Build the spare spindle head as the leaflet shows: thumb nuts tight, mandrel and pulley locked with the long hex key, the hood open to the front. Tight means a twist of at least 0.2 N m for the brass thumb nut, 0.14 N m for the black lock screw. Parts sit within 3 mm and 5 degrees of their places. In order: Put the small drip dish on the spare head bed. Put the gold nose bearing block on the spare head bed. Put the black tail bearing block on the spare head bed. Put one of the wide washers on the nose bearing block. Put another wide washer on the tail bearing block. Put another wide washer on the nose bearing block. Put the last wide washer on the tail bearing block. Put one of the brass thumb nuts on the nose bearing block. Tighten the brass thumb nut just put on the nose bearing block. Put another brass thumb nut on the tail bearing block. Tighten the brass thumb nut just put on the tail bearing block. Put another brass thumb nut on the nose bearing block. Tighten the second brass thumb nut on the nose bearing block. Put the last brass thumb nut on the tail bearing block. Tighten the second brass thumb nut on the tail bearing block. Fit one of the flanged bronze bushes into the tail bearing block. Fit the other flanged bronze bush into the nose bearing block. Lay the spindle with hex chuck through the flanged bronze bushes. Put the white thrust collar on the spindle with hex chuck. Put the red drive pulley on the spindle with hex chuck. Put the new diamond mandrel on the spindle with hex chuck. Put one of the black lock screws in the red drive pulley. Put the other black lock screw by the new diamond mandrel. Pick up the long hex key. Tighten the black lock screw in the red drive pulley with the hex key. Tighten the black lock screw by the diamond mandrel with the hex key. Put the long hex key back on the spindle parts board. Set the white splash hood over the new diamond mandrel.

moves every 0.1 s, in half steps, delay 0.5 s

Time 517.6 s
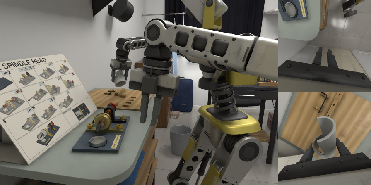C515 R473557538483596520586505550067e531503580 L506550369485599498592513464017e571512329

R499500499
hold
R500500500 B500500504
B500500514
B500500526
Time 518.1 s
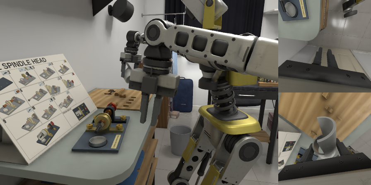C515 R485550528485599498579514559067e540505584 L506550369485599498592513464017e571512329

L501500499 B500500537
R500500497 B500500547
L501500499 B500500557
B500500565
R499498499 B500500571
